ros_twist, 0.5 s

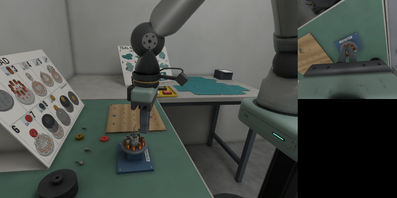R 536 84 902, 0 0 -100, 32 95 0, 9. Base. Camera 588 476 1133, -14 -93 -35, -99 14 4

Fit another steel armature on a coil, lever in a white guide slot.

twist: {linear: {x: 0.007, y: 0.002, z: -0.024}, angular: {x: 0.00, y: 0.00, z: 0.00}}
gripper: {position: 0.007}
cmd_vel: {linear: {x: 0.000, y: 0.000}, angular: {z: 0.000}}
